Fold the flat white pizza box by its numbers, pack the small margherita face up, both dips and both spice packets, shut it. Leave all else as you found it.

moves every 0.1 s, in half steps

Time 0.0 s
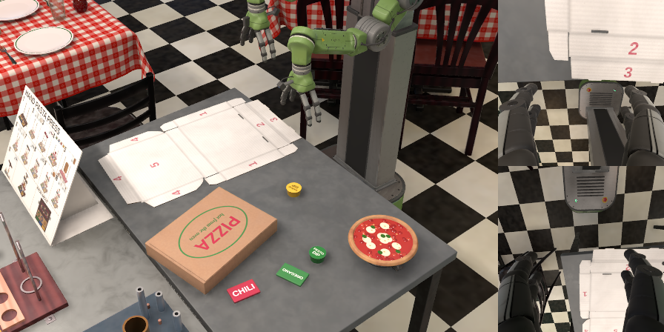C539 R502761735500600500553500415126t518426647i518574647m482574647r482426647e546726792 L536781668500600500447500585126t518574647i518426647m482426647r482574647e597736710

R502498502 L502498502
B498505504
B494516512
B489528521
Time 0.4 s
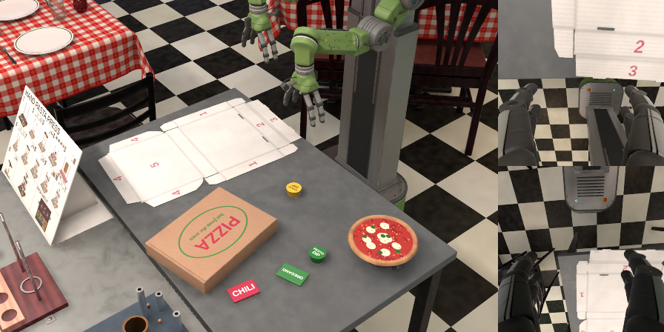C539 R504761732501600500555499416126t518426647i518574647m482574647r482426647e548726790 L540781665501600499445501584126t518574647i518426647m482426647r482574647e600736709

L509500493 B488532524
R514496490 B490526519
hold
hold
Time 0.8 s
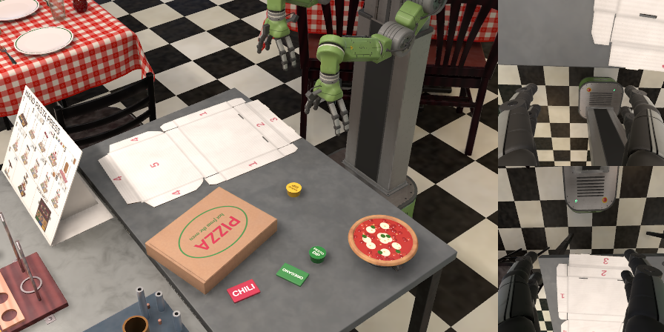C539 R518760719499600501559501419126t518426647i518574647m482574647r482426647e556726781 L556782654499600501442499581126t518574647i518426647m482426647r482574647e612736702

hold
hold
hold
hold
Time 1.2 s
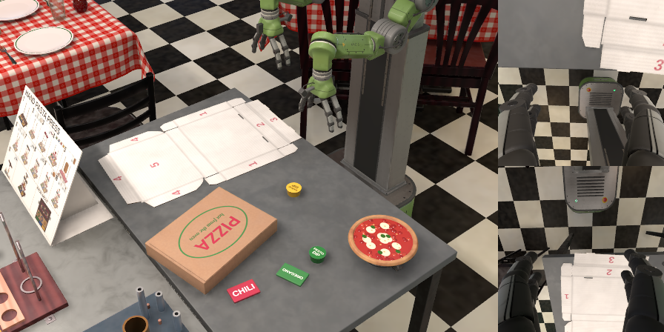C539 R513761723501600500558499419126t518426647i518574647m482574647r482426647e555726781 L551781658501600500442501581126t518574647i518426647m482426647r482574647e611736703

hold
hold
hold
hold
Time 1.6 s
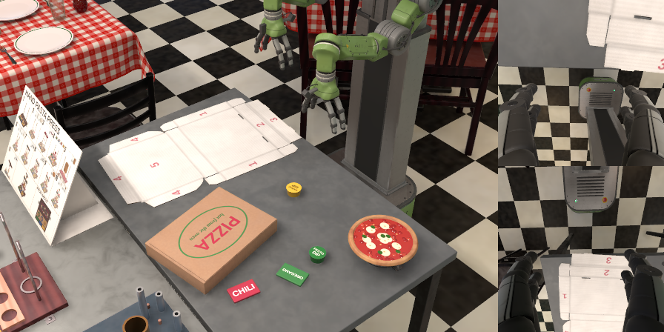C539 R515761721500600500558500419126t518426647i518574647m482574647r482426647e555726781 L553781656500600500442500581126t518574647i518426647m482426647r482574647e611736703

hold
R502506502e500506500 L502506502e500506500
R504520501e500522500 L504520501e500522500
R504536501e500538500 L504536501e500538500
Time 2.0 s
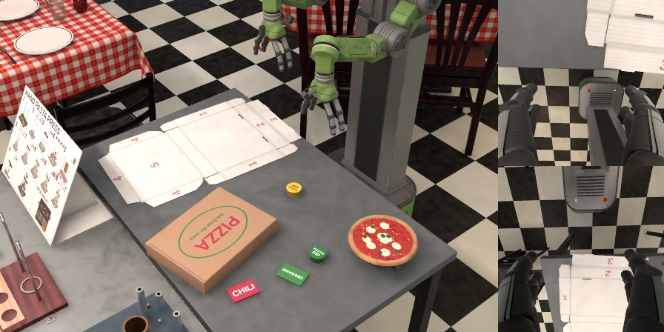C539 R515764722500600500558500419126t518426647i518574647m482574647r482426647e555728781 L553784656500600500442500581126t518574647i518426647m482426647r482574647e611738703

R502546500e500548500 L502546500e500546500
R500548500e500548500 L500548500e500548500
R500540502e500542500 L500540502e500544500
R502526502e500526500 L502524502e500528500
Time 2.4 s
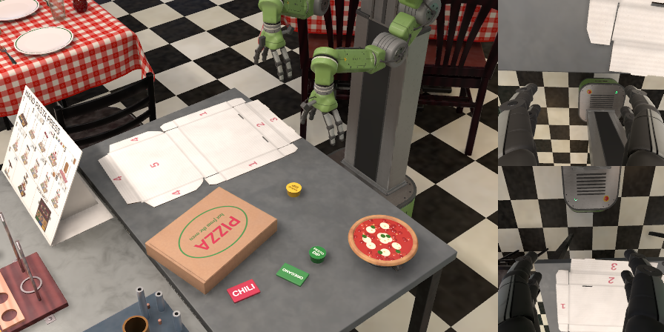C539 R514773722500600500558500419126t518426647i518574647m482574647r482426647e555738781 L552794656500600500442500581126t518574647i518426647m482426647r482574647e611747703

L502508502
hold
hold
hold
hold
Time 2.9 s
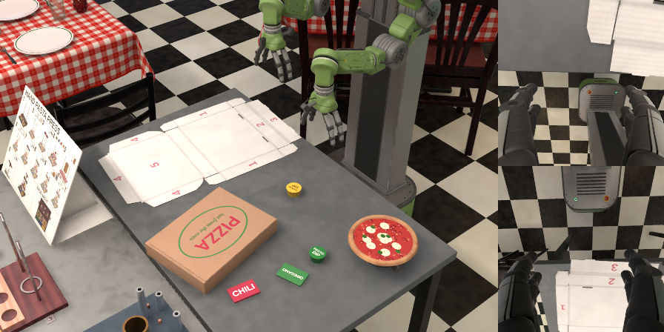C539 R515774722500600500558500419126t518426647i518574647m482574647r482426647e555739781 L553794656500600500442500581126t518574647i518426647m482426647r482574647e611749703

hold
hold
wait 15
R488502500t500502500i500498500m500498500r500502500 L491494495500526500500t500498500i500502500m500502500r500498500
R474506498498502500500t500508500i500492500m500492500r500508500 L479488489502554502500t500492500i500508500m500508500r500492500
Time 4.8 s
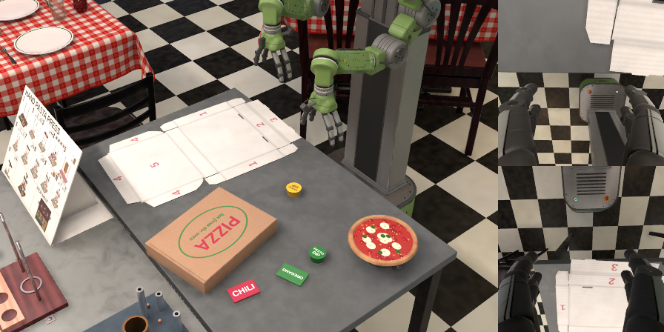C539 R514774722500600500558500419126t518427647i518573647m482573647r482427647e555739781 L552794656500600500447500585126t518574647i518426647m482426647r482574647e611749702

R460512494t500512500i500488500m500488500r500512500 L468482483502578502500t500488500i500512500m500512500r500488500
R451514493496502499500t500511500i500489500m500489500r500511500 L461478478502594502500t500489500i500511500m500511500r500489500
R447514492496502497500t500508500i500489500m500489500r500511500 L457476478501604504500t500491500i500511500m500511500r500489500
R446514494496504497500t500506500i500489500m500489500r500511500 L457476478501606504500t500494500i500511500m500511500r500489500
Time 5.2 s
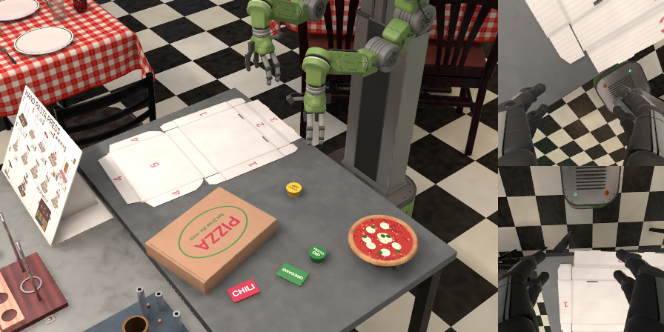C539 R504777720502600498557497418104t518440647i518560647m482560647r482440647e550741776 L544790652499600502509498600104t518560647i518440647m482440647r482560647e603748696

R448514495t500505500i500489500m500489500r500511500 L459476478501604504500t500496500i500511500m500511500r500489500
R450514495496502499500t500505500i500489500m500489500r500511500e470502482 L459476478501604506500t500495500i500511500m500511500r500489500
R449514493496502499500t500507499i500489497m500489497r500511497e470496482 L459474478501604506500t500493500i500511497m500511497r500489497
R451514493496504499500t500508500i500489493m500489493r500511493 L458474480499602506500t500492500i500511493m500511493r500489493
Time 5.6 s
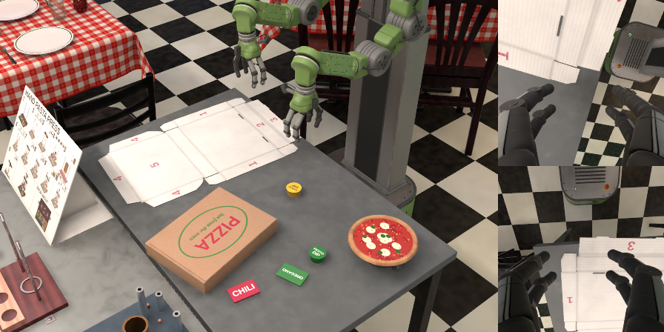C539 R494780718503600496556495417087t518445647i518548647m482548647r482452647e543742772 L536786647498600504568498573087t518555647i518451647m482451647r482549647e594747689

R458510494t500509500i500488488m500488488r500512488 L466480483499584506500t500492500i500512488m500512488r500488488
R470506498498502502500t500509497i500488486m500488486r500512486 L475486488499560506500t500492497i500512486m500512486r500488486
R486502500t500509493i500496493m500496493r500504493 L491492495499532504500t500491494i500504493m500504493r500496493
Rt500508491i500497495m500497495r500503495 L498494500500512502500t500491491i500504495m500504495r500496495
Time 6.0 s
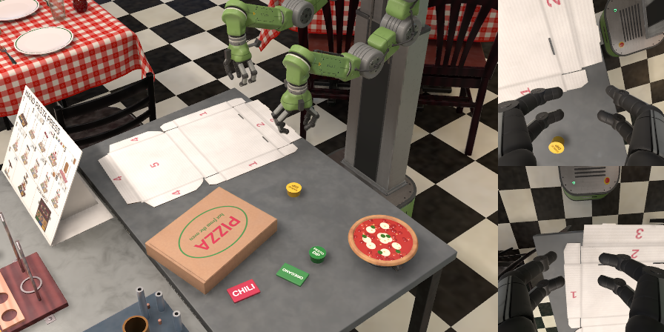C539 R486782717504600495554494416057t518458644i518532633m482532633r482468633e539742769 L529782644497600505597502526059t518543644i518468633m482468633r482532633e589746685

Rt500510488i500498498m500498498r500502498 Lt500490488i500502498m500502498r500498498
Rt500510495i500496498m500496498r500504498 Lt500489492i500503499m500503499r500497499
Rt500509501i500488495m500488495r500512495 Lt500490499i500511495m500511495r500489495
Rt500497502i500500499m500500499r500500499 Lt500502501i500501500m500501500r500499500
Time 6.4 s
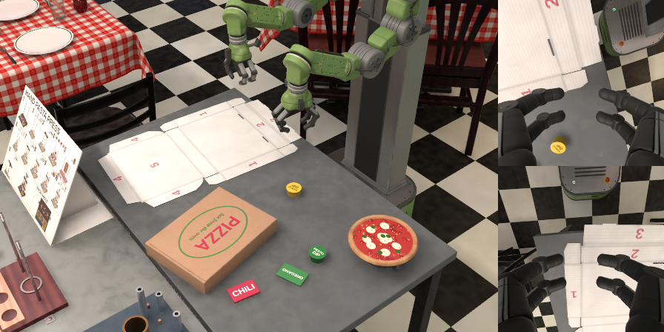C539 R486782717503600495554494416042t518470636i518528630m482528630r482472630e539742769 L529782644497600505597502525043t518530634i518471631m482471631r482529631e588746685

Rt500499495i500502500m500502500r500498500 Lt500501496i500499500m500499500r500501500
Rt500500493 L504498503t500501495i500496501m500496501r500504501
Lt500498497i500497501m500497501r500503501
Lt500499499i500499500m500499500r500501500
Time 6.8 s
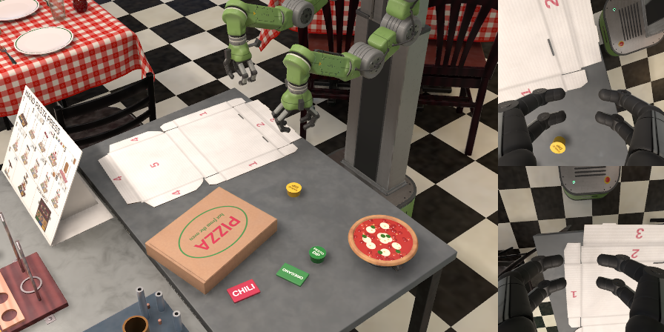C539 R486782717503600495554494416044t518470631i518530630m482530630r482470630e539742769 L529782644497600505597502526043t518530631i518471630m482471630r482529630e589746685

hold
hold
R490504499 L493502495500524502500
R476506497498502500500 L481506489499548504500e482496487
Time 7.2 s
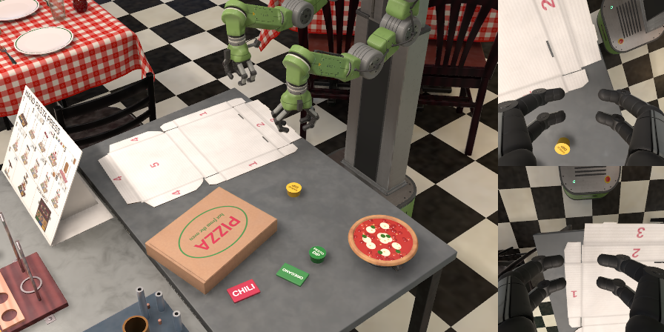C539 R485782717503600495554494416043t518470630i518530630m482530630r482470630e539743769 L529782643497600506598502520044t518530631i518470630m482470630r482530630e588746684

R462510495498502498500 L470510484499572506500e478490483
R456512494498502498500 L464512483499586506500e473488480
R452514495496502499500 L462514480499594508500
R452514495496504499500 L462514480499596510500
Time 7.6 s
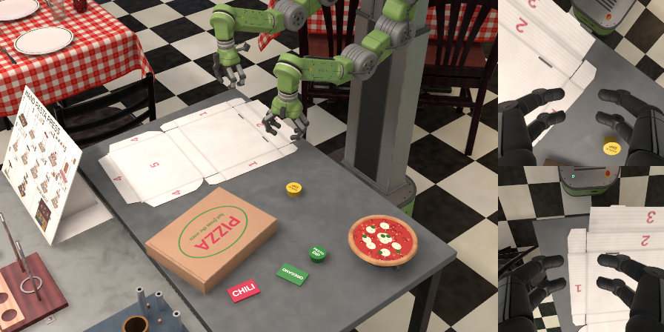C539 R475785715505600493553491415043t518470630i518530630m482530630r482470630e532743766 L521786639496600508589507455044t518530631i518470630m482470630r482530630e582745680

R454520493 L462518480496596512500
R458528494498502500500e479502489 L464526483496590512500e473508480
R472538496 L477538489497562508500
R486544500498502500500 L491544495497532504500
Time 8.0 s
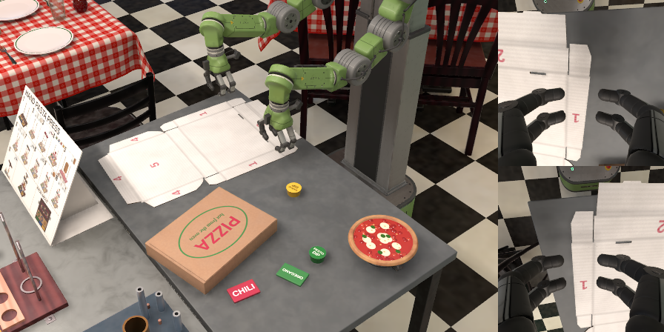C539 R467792713506599492551490415043t518470630i518530630m482530630r482470630e526744763 L514792635495599509553510416044t518530631i518470630m482470630r482530630e577747676

R496530501 L498530500
R502510502 L500508500500502502500
L502498502
L504500503
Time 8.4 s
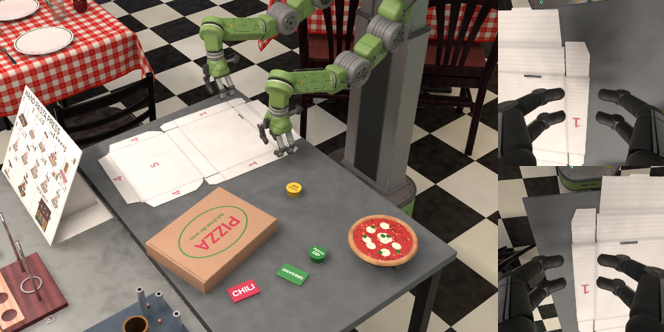C539 R467795714506599491551490414044t518470630i518530630m482530630r482470630e526746763 L514795635495599509551511415044t518530631i518470630m482470630r482530630e577749676

hold
hold
hold
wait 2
R504526499 L501526506
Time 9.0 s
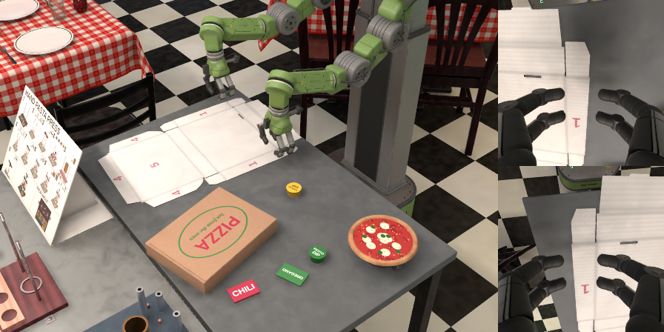C539 R467795714505599491551490414044t518470630i518530630m482530630r482470630e526746763 L514795635495599509551511415044t518530631i518470630m482470630r482530630e577749676

R506552499 L499552508
R504550499 L499550506
R500526500 L500526502
R502514500 L502514502
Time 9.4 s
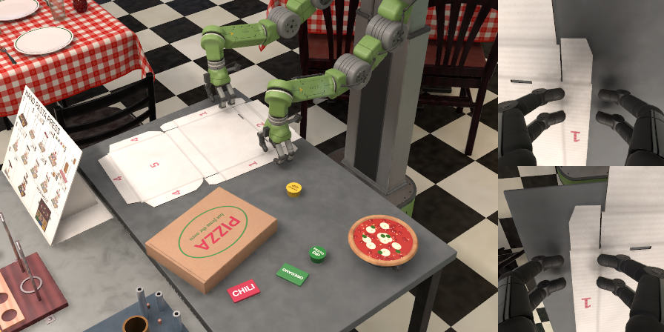C539 R468804713506599491551490414044t518470630i518530630m482530630r482470630e527749764 L513804636495599509551511415044t518530631i518470630m482470630r482530630e578752677

R502512502 L502512502
R504508503 L502508500
hold
hold
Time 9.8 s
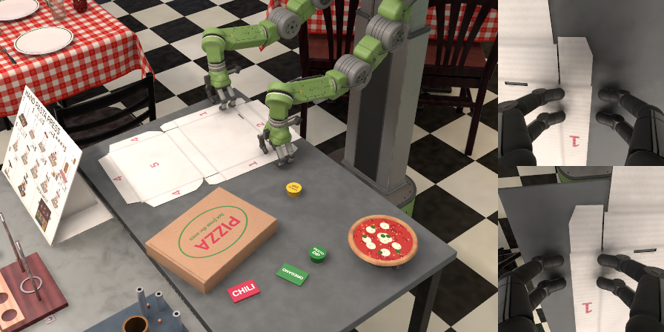C539 R468806713506599491551490414044t518470630i518530630m482530630r482470630e527750764 L514806636495599509551510415043t518530631i518470630m482470630r482530630e578752677

hold
R500502500 L502502502
R500504500 L502504502
hold
hold
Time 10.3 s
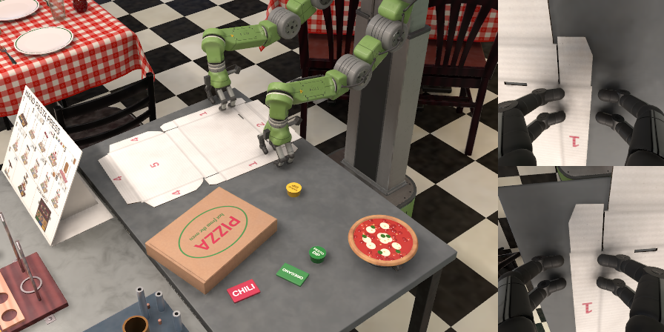C539 R468806713505599491551490414043t518470630i518530630m482530630r482470630e527750764 L514806636495599509551510415043t518530630i518470630m482470630r482529630e578753677

R507502495 L497502510
R510500487r500499501 L494502515r500501501
R512500486t500499501 L491502519
R514502488 L497502520
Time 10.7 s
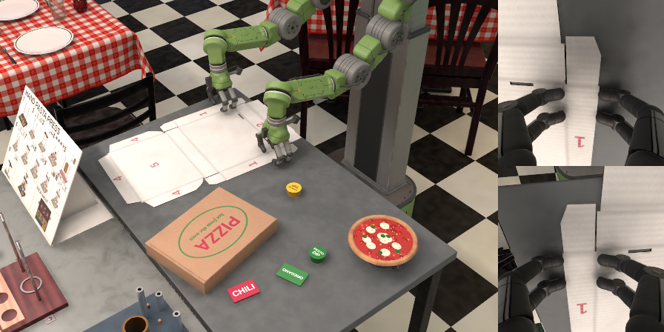C539 R469806711505600491551490414044t518469631i518530630m482530630r482470630e527750763 L512806638495600509551510415044t518531630i518470630m482470630r482530630e577753678

R523502505500498500500 L516502529
R541502524498496500500t500500501i500499500m500499500r500502500 L540504542502498500500
R569504551498494498500t500504499i500494498m500494498r500507498 L575504567502494500500i500503499m500503499r500495499
R595504570498494498500r500508498 L604504588502492500500t500496499i500506498m500506498r500492498
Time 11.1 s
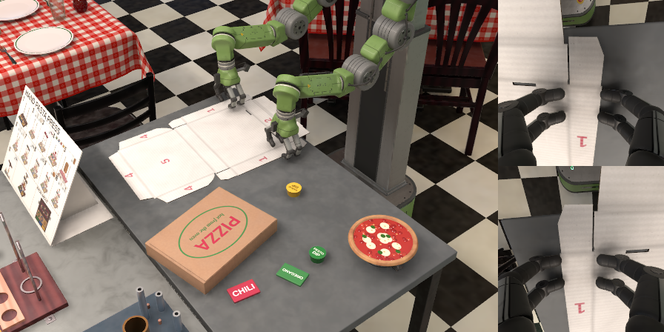C539 R478806718505600492553490416044t518467631i518527629m482527629r482468630e534753768 L523806648495600508554509416045t518533631i518471630m482471630r482532631e585757685

R608504580500492498500 L619504600502492500500e616540581
R604502576500492498500i500498500m500498500 L615504598502494500500r500493498e612532579
R582502558500494498500 L590504578504494499500
R555502538499496496500 L561504551504496499500
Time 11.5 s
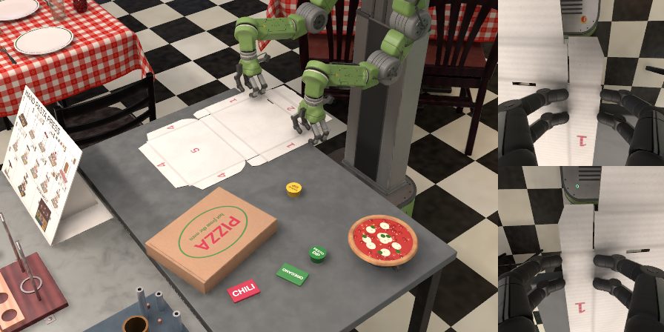C539 R496806733504600492557491418040t518468631i518524629m482524629r482469630e553755782 L544806665494600507558510419040t518533631i518476629m482476629r482531630e608763701

R523500526495496493500 L536502519508498503500
R501498522490498488500i500501501m500501501r500505499 L521500495513500508500
R491506517477500480500t500504499i500499500m500499500r500506499 L514506486526500516500t500496500i500501501m500501501r500494500
R492514511465500475500t500499501i500506502m500506502r500497502 L510516489535500521500t500501500i500494502m500494502r500503501
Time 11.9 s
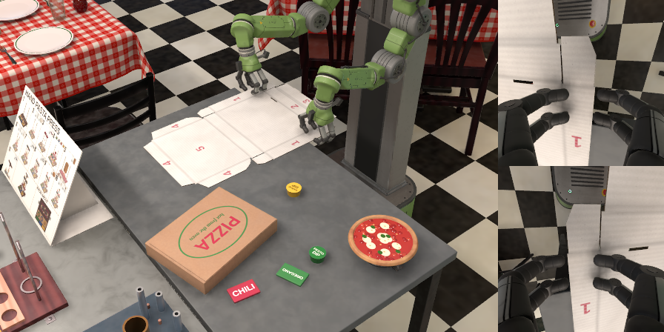C539 R497807736515597480556475421036t518472630i518524629m482524629r482475629e555756785 L548807664485597520556525421036t518528630i518476629m482476629r482525629e612763703

R499514504469500479500r500496501 L502514498531500521500
R507508495478500487500t500498501 L497506508522500515500t500502500
R515502482491500495500 L489502521m500497501
R520498475502500502500i500501500m500501500 L484498528498500500500
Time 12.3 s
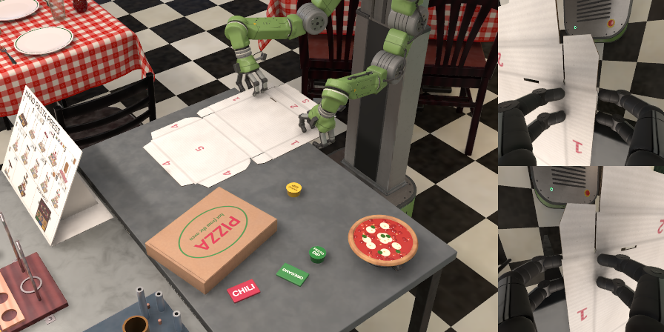C539 R498808734523592468553460425044t518470631i518530631m482530631r482470630e554757785 L546808667477592533553540426043t518530630i518470630m482470631r482530630e612764702

R517494480518500513500 L486494524481500489500
R510490489531500521500 L494488513469500479500
R505486495539500526500 L497484506462500472500
R503482496538500528500 L497482504460500472500r500499500
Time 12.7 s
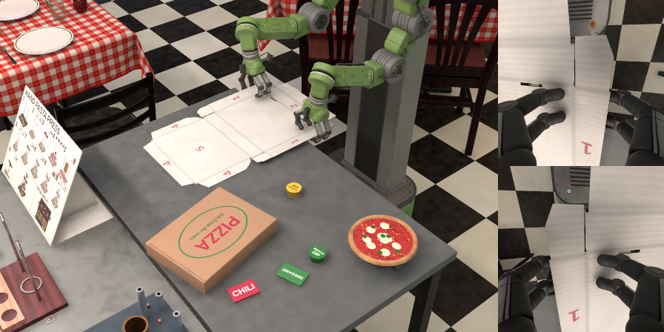C539 R500807732511598485557482420044t518469631i518529630m482529630r482469631e555756785 L545807669489598515557519420044t518531631i518470630m482471630r482532631e612763703

R501482496536500528500 L493484503463500474500
R495482491535500525500t500501499 L488484498467500477500
R477484474531500521500m500502501r500503498 L470484486469500479500t500498499r500496499
R457488461526500518500i500502502 L451486473472500482500m500498501
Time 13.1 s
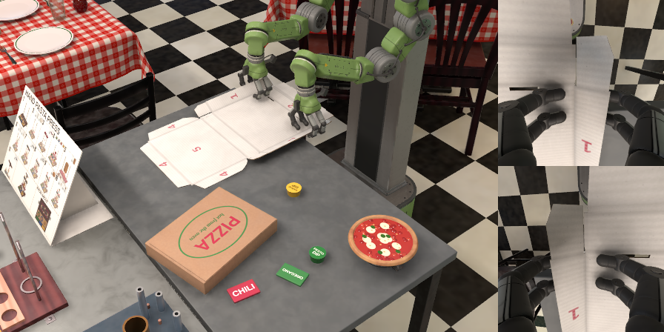C539 R496803729493599511558513419043t518469631i518528629m482528630r482468631e553754780 L541803666508599489558487419043t518531631i518472629m482472630r482532632e606761702

R444490453516500512500t500502498m500503502r500504498 L437492463482500487500t500497499i500498502r500496498
R440494453511500508500 L435496460491500493500i500497502r500496498
R449498460507500507500i500504502m500504502r500504498 L446498468494500497500m500497502
R464500472t500502498i500505502 L461500478492500497500m500496502r500496498
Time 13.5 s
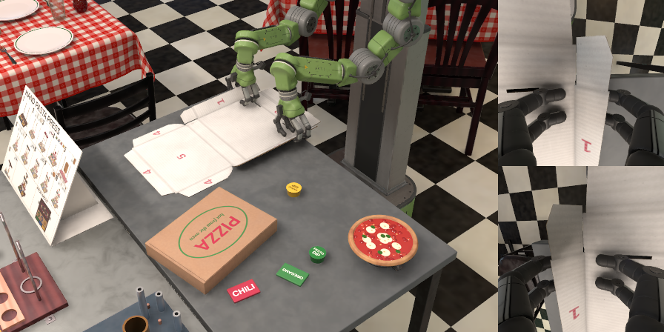C539 R485803721489598517557521420042t518469631i518527629m482528630r482469631e543751768 L530803659513598484557480420042t518530631i518472630m482472630r482531631e592759697

R484500486505500507500i500506503m500505502r500504498 L481510489485500492500i500496503
R499500492507500507500t500502498 L494518497479502489500i500495503
R510498487i500506503 L500520502481500489500t500498498m500496502r500496497
R515494480m500505502 L504524503489500492500i500494503m500495503
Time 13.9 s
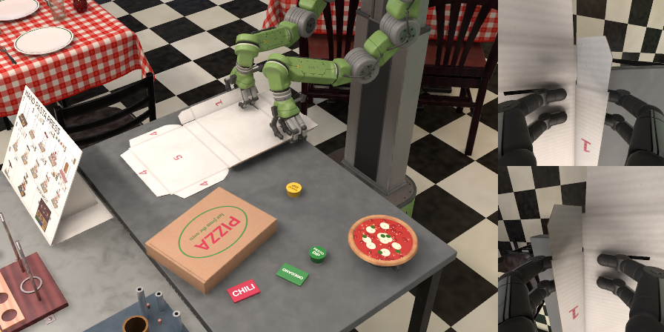C539 R484803719485597520556525421044t518470631i518530631m482530631r482470631e542751765 L527804657517595474555469423041t518530631i518473629m482473629r482530631e588759697

R518490472500500498500i500505502m500504502 L504526501i500493504m500493503
R521490467495500495500i500500499m500499499 Li500491504
R524490461489500492500i500497498m500497499r500505498 Li500491505m500492504
R526494461484500488500 Li500490505m500491504
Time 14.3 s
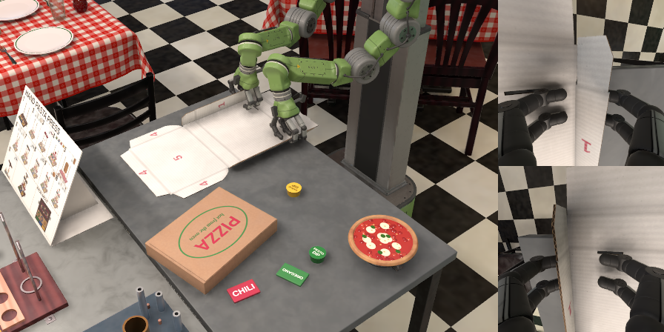C539 R488801714488598516557520420048t518468630i518533632m482532631r482468631e541751764 L527804657517595474555469422040t518530630i518473629m482473629r482530630e588759697

R524498463480500485500t500504499r500506498 Li500489506m500490505r500497499
R521500467478500485500t500505499
R514500476485500490500i500499500r500507498 Li500488506m500489505
R505502491t500506499 Li500487506
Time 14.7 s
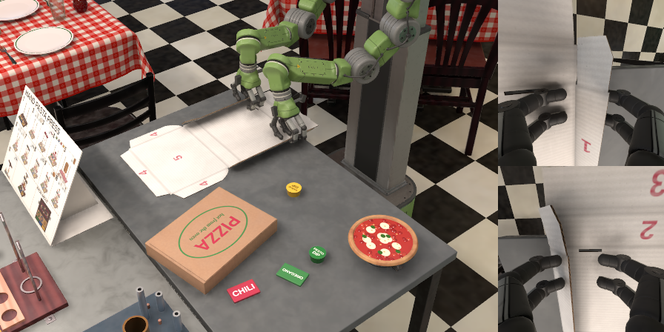C539 R492801708497600503558505418047t518467631i518530631m482530631r482468630e541752764 L527804657517595474555469422040t518530630i518473629m482473629r482530630e588759697

R495498507 Lm500488505
R486492524498500498500t500507499r500507499 Li500486507m500487506
R488492543497500495500t500506499 Li500485507
R500498553495500495500t500503499 Li500485507m500487506r500497499
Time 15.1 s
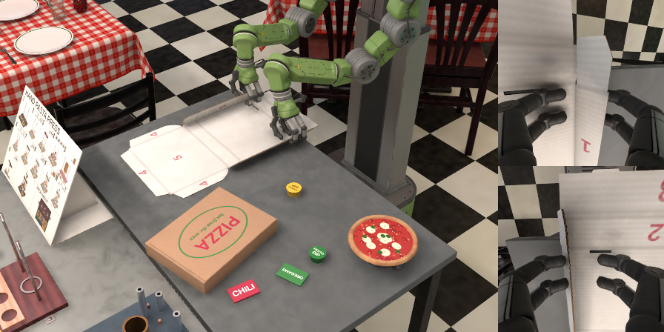C539 R490799712498600502558503419041t518473630i518530631m482530631r482474629e541752767 L527804657517595474555469422041t518530630i518473629m482472629r482530630e588759697

R526504556495500495500r500501501 Li500484507m500486506
R551504554t500499500r500499501
R563504552t500498501 Li500483507m500485506
R565504542502504498500t500497501r500498500
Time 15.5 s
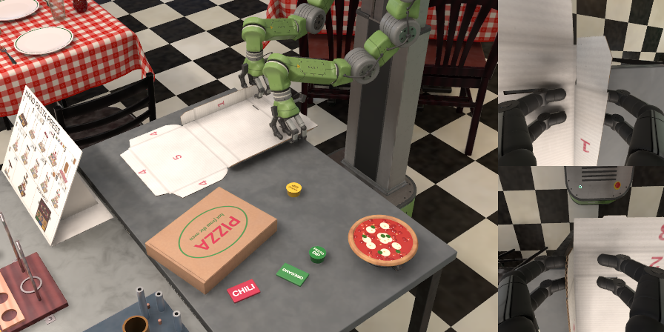C539 R500800725499600499558500418041t518473630i518530631m482530631r482473630e551754778 L527804657517595474555469422041t518529630i518472629m482472629r482529630e588759697

R553504494502526498500t500497501r500498500 Lt500499500i500482508
R535502440502550498500t500497501r500498500e491502478 Lm500485507
R503500411500564498500r500499500 Li500482507m500485506r500499499
R475502409500568498500 Lt500500499i500481507m500484506
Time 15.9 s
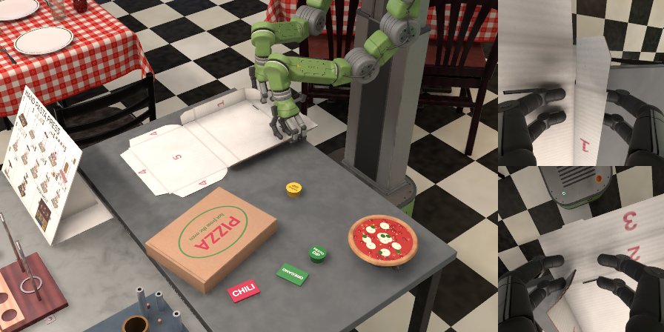C539 R506800714500600500526500403044t518470631i518530631m482530631r482470630e551755776 L527804657517595474555469422041t518529631i518472630m482471630r482529631e588759697

R448500424500568500500 Li500481507
R432500442500564500500 Lm500484506
R428500467498556500500 Li500480507
R437500487498544502500
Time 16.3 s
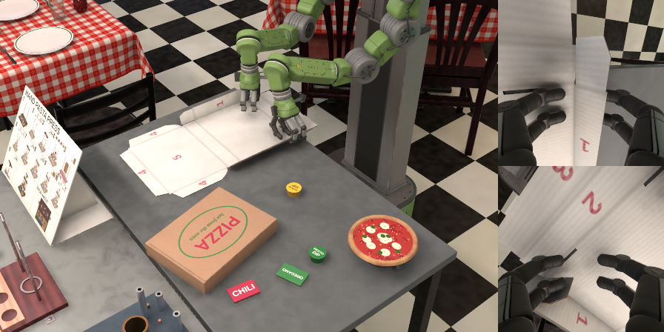C539 R494800704501600501486501401044t518470631i518530631m482530631r482470630e540754762 L527804657517595474555470422042t518529631i518471630m482471630r482529631e588759697

R462500499498526502500 Lt500501500m500483506r500500499
R488496500
R512482500500490500500
R529466498500478500500 Li500480507r500500499
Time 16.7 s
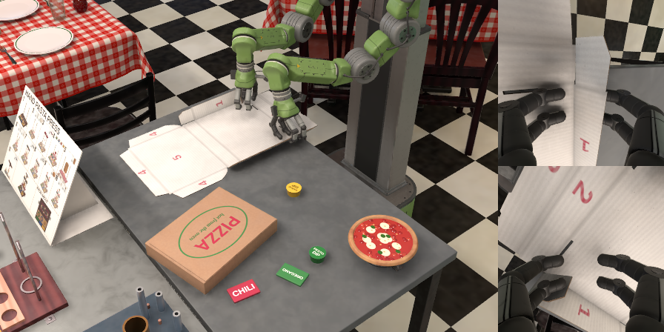C539 R492798703500600500479500402044t518470631i518530631m482530631r482470630e538754761 L527804657517595474555470422043t518530631i518471630m482471630r482529631e588759697

R530454500500478500500 Lm500483506
R524450501500482500500
R512466502 Li500480507m500483506
R504486501 Lr500501499
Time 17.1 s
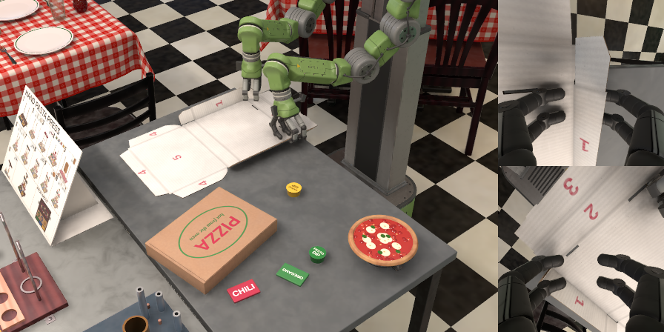C539 R496790704500600500490500401044t518470631i518530631m482530631r482470630e540750762 L527804657517595474555470422043t518530631i518471630m482470631r482529631e588759697

Lm500483506
R498502498 Li500479507
Lt500499500
Li500479506r500500498
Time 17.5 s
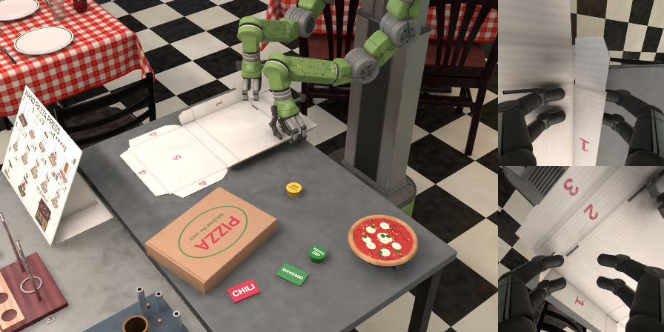C539 R496789704500600500489500401044t518470631i518530631m482530631r482470630e540750762 L527804657517595474555470422043t518530631i518471631m482470631r482530631e588759697

R498502498500494500500 Lm500482505
R495508489500472500500
R491516478500450500500
R490520474500440500500
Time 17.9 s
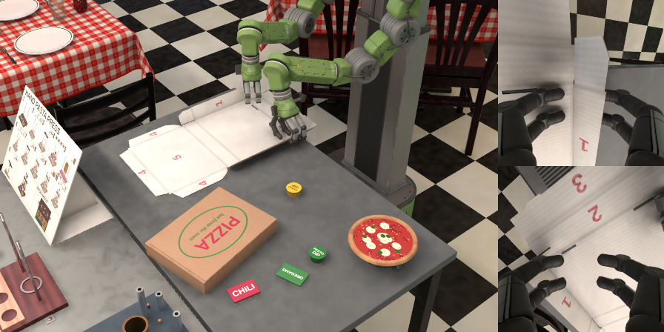C539 R495791701500600500513500401044t518470631i518530631m482530631r482470630e539749761 L527803656517595474555470422044t518530631i518470630m482469631r482530630e588759697

R491524477500444500500 Lm500483505
R496550485500464500500 Lt500501500
R497574493 Lm500484505
R498580500 Lr500500499
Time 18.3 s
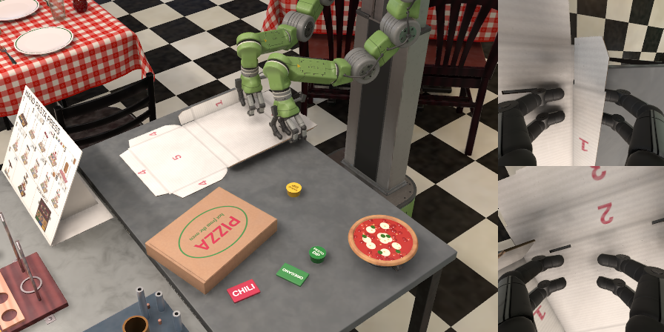C539 R495803698500600500535500406044t518470631i518530631m482530631r482470630e539752759 L527803656516595474555470422044t518530631i518470630m482469631r482530630e588759697

R498568502 L505526507
R498538500 L494510515502500498500
Rr500500501 L484494526510502503500
Ri500502502r500500502 L475490533509502505500m500486504r500499499
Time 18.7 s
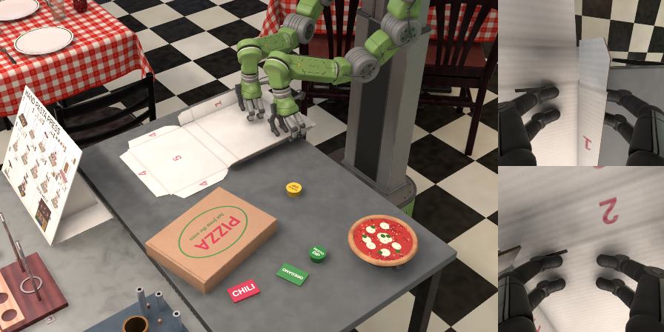C539 R494806698499600499535500406044t518469629i518528629m482529629r482470629e539755760 L526802659514597479556474421054t518532632i518462634m482462634r482533631e587758697

R503528505t500502502 L473494534507500505500i500490502m500494501
Rm500502502 L472496538511500508500t500497500i500498501m500508498r500495499
Ri500503503r500501503 L474500539519500511500t500495499i500511497m500514496r500493499
Rt500503503i500504503m500503503 L474506537522500513500t500494500i500516495m500513495r500492498
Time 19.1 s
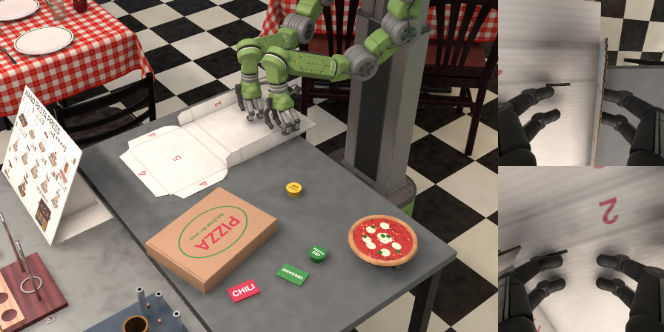C539 R494806698499600500535500406043t518469629i518528629m482529629r482470629e539755759 L521800666508599487557484419062t518533632i518455636m482462634r482534630e586756697

Ri500504504 L477510531522500513500t500495501i500515495m500508497r500492499
Rm500503503r500501503 L485508520515500508500
Ri500504504m500503503 L495504505t500493500r500493499
Ri500505504r500500503 L508500489t500490500
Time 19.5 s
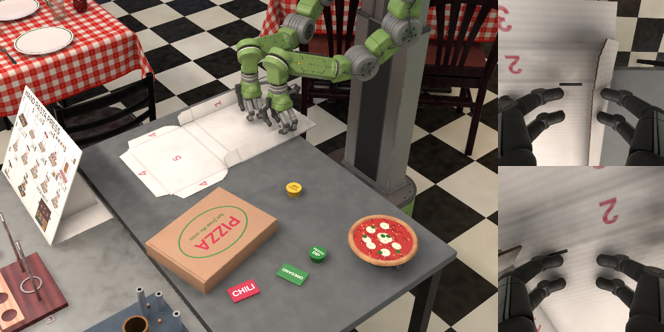C539 R494806698499600500535500406043t518470630i518528630m482529630r482470630e539755759 L519801669502600496557495418048t518533634i518469631m482469631r482530630e587756696

Rm500504503 L520494477504500503500t500490499
Rt500503503i500506504 L536494475506500503500t500492499
Rr500500503 L551500483508500503500r500502501
Rm500504503 L562504507t500498498r500504501
